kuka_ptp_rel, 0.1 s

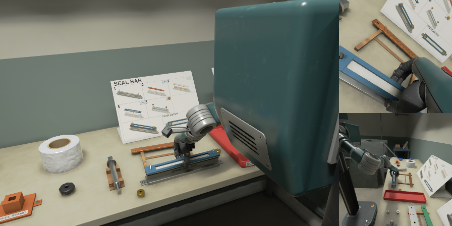R joints 63 25 -101 110 22 -79 96, 462 43 51, -1 2 -100, 100 4 -1, 35, tips 15 21 124, 24 71 125, 7 71 125, -10 40 59, -21 40 54. Torso joints 765. Camera -214 289 526, 89 -27 -37, -31 -95 -5

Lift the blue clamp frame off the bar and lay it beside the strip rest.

PTP_REL {A1 0.15, A2 0.06, A3 0.17, A4 0.28, A5 0.21, A6 -0.25, A7 -0.09}
GRIP(19.6)
